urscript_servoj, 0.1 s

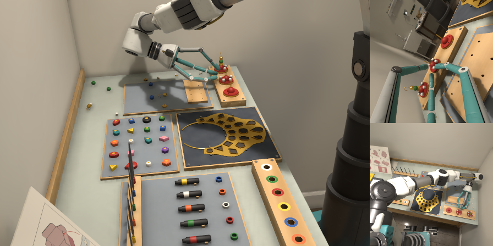R joints -54 37 -120 30 54 110 123, -445 -294 55, 34 87 -36, -13 -34 -93, 22, tips 0 -17 200, 15 8 200, -15 9 200. Torso joints 433. Base. Camera 787 -716 658, -83 21 -53, 27 96 -4
servoj([-0.9502, 0.6517, -2.0969, 0.5171, 0.9396, 1.9279, 2.1434])
rq_move(223)
set_thumb([0.000, -0.017, 0.200])
set_index([0.015, 0.008, 0.200])
set_middle([-0.015, 0.009, 0.200])
set_torso([0.433])
set_base([0.000, 0.000, 0.0000])

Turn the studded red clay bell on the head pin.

servoj([-0.9416, 0.6669, -2.0949, 0.5514, 0.9276, 1.9156, 2.1292])
set_middle([-0.014, 0.009, 0.200])
set_base([0.000, 0.000, 0.0001])
